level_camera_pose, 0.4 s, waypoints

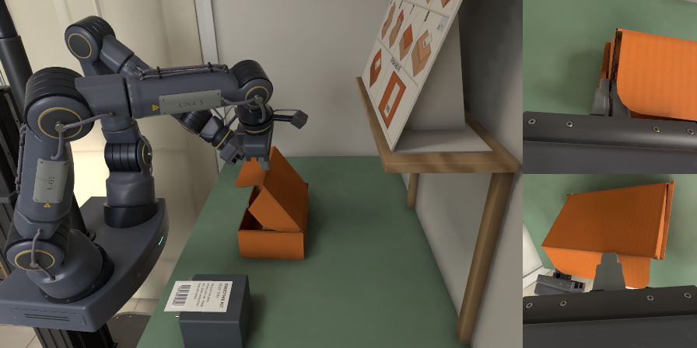R -19 381 780, 6 91 40, -15 40 -90, 0. L -29 471 939, 74 66 -10, -10 -4 -99, 2. Base. Camera 603, -3 46 89, 100 7 0
R495595445506591540485540410000 L493618485574566490490496401002 B500500500

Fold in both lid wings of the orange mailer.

R495598445507591541485541410003 L491617487574566489488498401018
